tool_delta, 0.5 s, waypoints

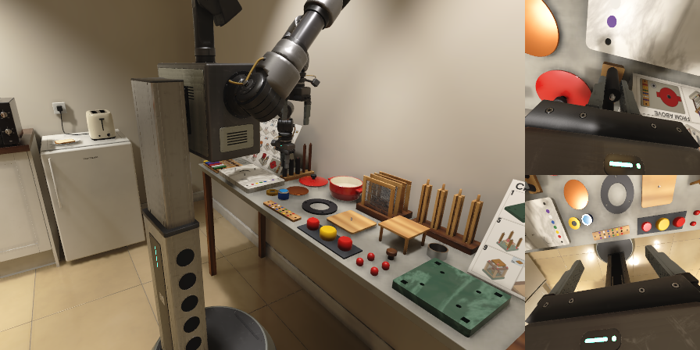R 123 205 1211, 0 100 0, 61 0 -80, 110. L 115 505 1578, 0 100 -1, -53 1 85, 24. Base. Camera 587, 0 33 94, 100 0 0

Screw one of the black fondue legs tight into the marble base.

R500500500 L507511468499500500476
